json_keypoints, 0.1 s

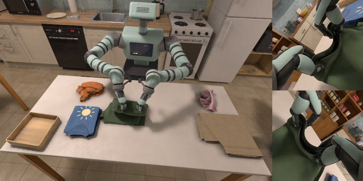R 659 -44 956, 1 2 -100, 93 35 2, 0, tips 9 37 102, 17 47 105, 2 49 105. L 658 59 958, 2 -2 -100, -93 36 -2, 0, tips 16 -36 102, 17 -49 105, 3 -47 105. Base. Camera 1175 86 1610, -71 -8 -70, -13 99 2
{"right": {"points": [657.4, -45.7, 1075.9, 649.8, -47.2, 955.8, 668.5, -40.1, 956.2], "thumb": [9.1, 36.7, 101.9], "index": [16.9, 47.0, 104.6], "middle": [2.1, 49.5, 105.3]}, "left": {"points": [656.5, 61.2, 1077.6, 649.2, 63.0, 957.4, 667.8, 55.8, 957.8], "thumb": [15.5, -36.3, 102.0], "index": [16.6, -49.4, 105.3], "middle": [3.5, -46.5, 104.6]}, "base": [0.0, 0.0, 0.000]}

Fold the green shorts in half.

{"right": {"points": [673.2, -45.4, 1057.7, 664.4, -49.1, 937.7, 683.1, -42.2, 937.7], "thumb": [17.1, 63.7, 86.9], "index": [16.5, 27.6, 94.5], "middle": [3.7, 37.3, 99.4]}, "left": {"points": [672.3, 61.7, 1058.7, 663.8, 64.3, 938.6, 682.6, 57.5, 938.7], "thumb": [17.4, -61.2, 87.5], "index": [16.4, -27.5, 94.3], "middle": [4.2, -37.4, 99.5]}, "base": [0.1, 0.0, 0.000]}
